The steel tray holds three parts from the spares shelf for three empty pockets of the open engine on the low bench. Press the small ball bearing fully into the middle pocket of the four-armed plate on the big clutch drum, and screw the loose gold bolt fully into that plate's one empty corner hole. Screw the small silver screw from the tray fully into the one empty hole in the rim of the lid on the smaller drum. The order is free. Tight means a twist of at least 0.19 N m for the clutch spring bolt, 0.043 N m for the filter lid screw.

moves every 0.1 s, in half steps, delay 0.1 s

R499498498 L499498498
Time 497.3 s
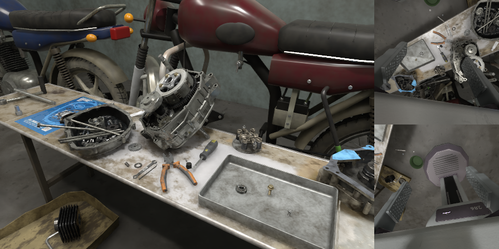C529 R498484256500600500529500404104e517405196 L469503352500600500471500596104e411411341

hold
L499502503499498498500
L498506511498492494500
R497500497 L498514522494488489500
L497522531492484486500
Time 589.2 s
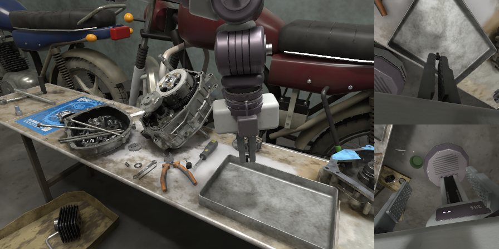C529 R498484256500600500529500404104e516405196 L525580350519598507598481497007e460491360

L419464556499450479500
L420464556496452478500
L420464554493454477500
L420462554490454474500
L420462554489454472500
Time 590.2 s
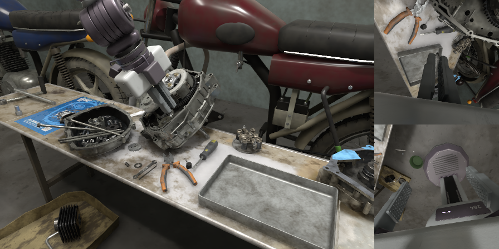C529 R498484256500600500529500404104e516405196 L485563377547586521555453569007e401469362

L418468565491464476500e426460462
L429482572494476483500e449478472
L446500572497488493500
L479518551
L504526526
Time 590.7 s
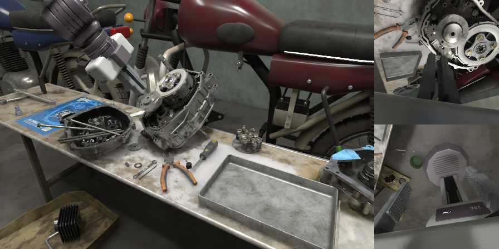C529 R498484256500600500529500404104e516405196 L468559394554580527531451582007e385460355

L513518506
L506506500
hold
hold
hold
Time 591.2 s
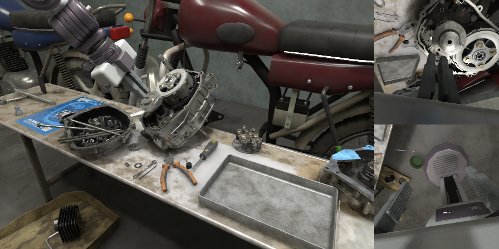C529 R498484256500600500529500404104e516405196 L470562396554580527532451581007e388463357

hold
hold
hold
L501498497
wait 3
L504500500497494497500
L508504505492488497500
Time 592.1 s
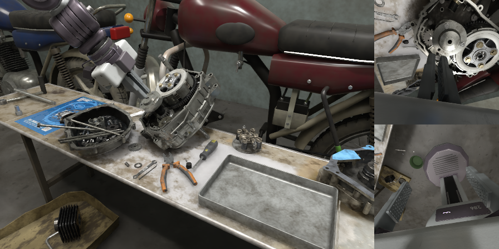C529 R498484256500600500529500404104e516405196 L470563396554580527531451581007e388463357

L514510508489484493500
L515512507487482494500
L512510504492486495500
L508508503495490498500
L505508502
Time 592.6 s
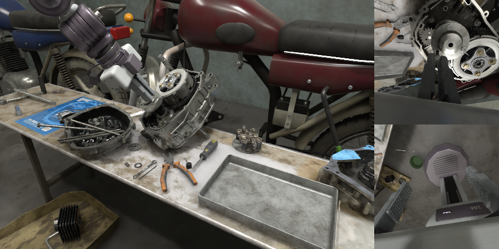C529 R498484256500600500529500404104e516405196 L473565397554580527519457588007e391465359

L505506502
hold
L501500497
hold
hold
hold
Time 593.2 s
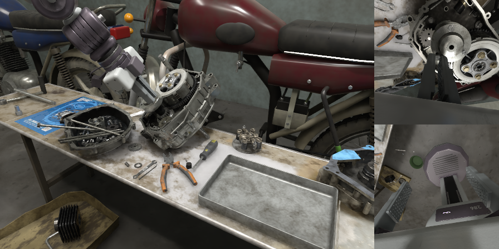C529 R498484256500600500529500404104e516405196 L474567398554580527517458589007e393466359

L500500500
L503500501
hold
L502500499503502501500
L501500497510516505500
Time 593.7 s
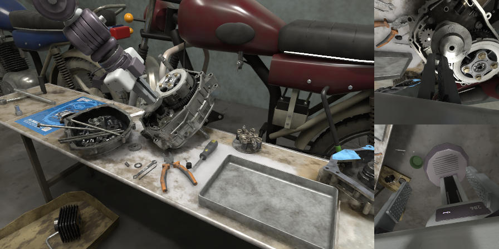C529 R498484256500600500529500404104e516405196 L475567398553580528517457589007e393467360

L501500497521536511500
L499500496539562519500
L499502496557584528500
L497502497565596531500
L497502497568600532500
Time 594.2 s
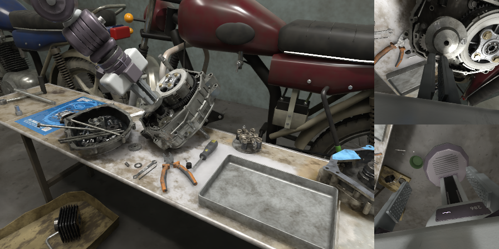C529 R498484256500600500529500404104e516405196 L474568398554580527559441555007e394466360

L496502500565598531500
L496502500563590530500
L498502501541558519500
L500500500518526508500
hold
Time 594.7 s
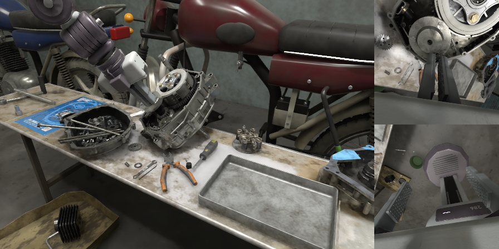C529 R498484256500600500529500404104e516405196 L473568397554580527584450478007e395464360

hold
L501496497481472490510e493508498
L502494495461440481506
L505492496443414472500
L504494499432402468500
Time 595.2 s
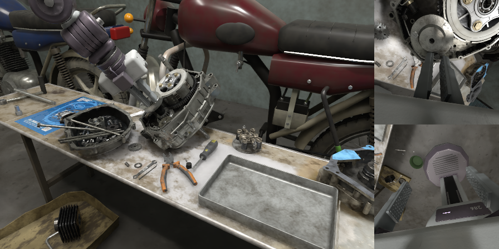C529 R498484256500600500529500404104e516405196 L474568397554580527582443507014e394465360

L505492502432396466500
L503492503430396467500
L503492503437406468500
L501494504450426474493
L499498498490484495500
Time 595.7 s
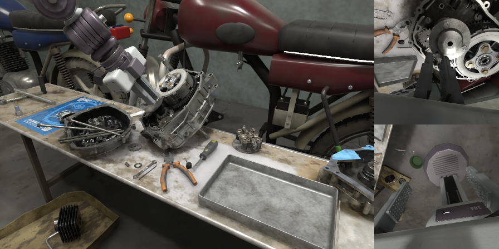C529 R498484256500600500529500404104e516405196 L475567398554580527523455586013e394466360

L498500494532544516500
L497502493558586529500
L495502493568602532500e503502501
L493502494570606533497
L492502497570604533497
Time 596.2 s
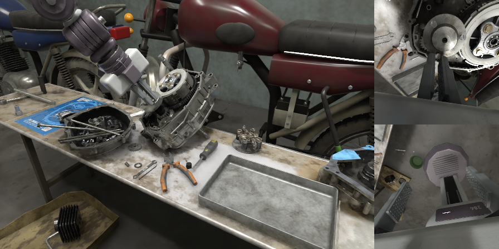C529 R498484256500600500529500404104e516405196 L474568397554580527565440548008e394466360

L493502498568600534500
L494500500557582528506
L497498499517524506500
L501494497474460486500
L504494499443414472500
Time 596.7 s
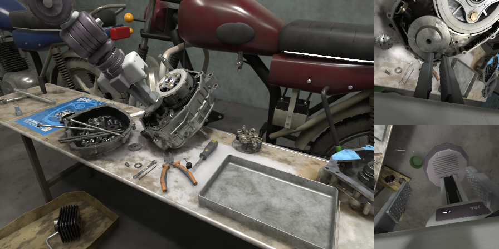C529 R498484256500600500529500404104e516405196 L473568397554580527584448484014e395465360

L506492500432398468500
L504494500429396465500
L505494502429396465500e493512498
L501494504432400468500
L501494504445418474492
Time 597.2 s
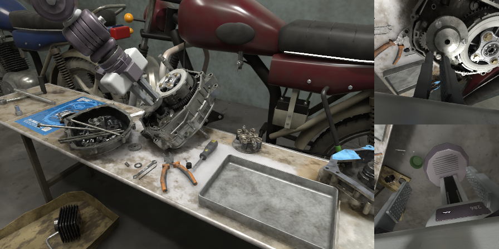C529 R498484256500600500529500404104e516405196 L475567398554580527540447575014e394466360

L497498499485478493500
L500500496528540513500
L499502492557586528500
L496502491568602532500
L495504491571606535500
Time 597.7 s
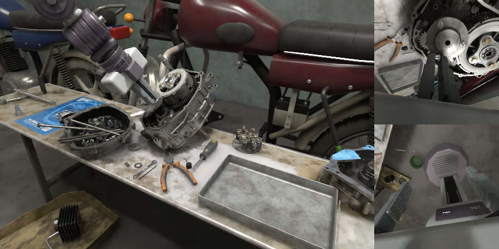C529 R498484256500600500529500404104e516405196 L475567398554580527551444565008e394466360

L493504494571606535497
L494504496568600532497
L495502498556584528505
L499498496516524509500
L503496497474460486500e493508498
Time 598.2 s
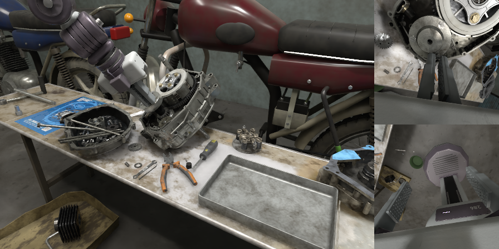C529 R498484256500600500529500404104e516405196 L473568397554580527584451477009e395465360

L506492498442414471500
L504492500432398466500
L503492503429394465500
L504492505430394467500
L504492505432400468500
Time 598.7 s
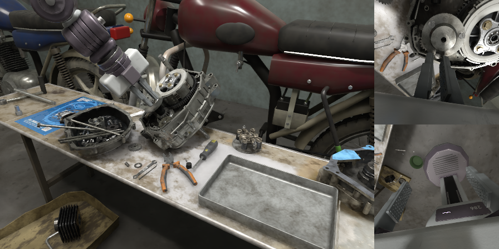C529 R498484256500600500529500404104e516405196 L475567397554580527555442560013e394466360

L501494504444418472493
L497498499484478491500
L498500494528542513500
L495502493558586529500
L495502493568600534500
